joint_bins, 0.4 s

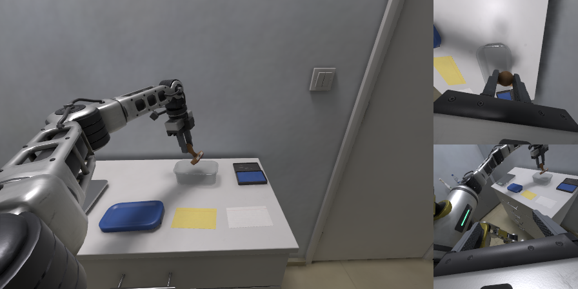R joints 64 36 -21 117 -55 89 -12, 307 -72 342, -24 86 -46, 97 20 -13, 110. L joints 97 69 -91 56 -85 89 100, 481 561 130, 15 -8 -98, 91 40 11, 30. Torso joints 386. Camera 107 63 441, 66 61 -44, 68 -73 0

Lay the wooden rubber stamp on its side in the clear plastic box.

128 128 128 128 128 128 128 255 121 136 134 140 148 123 167 65 128
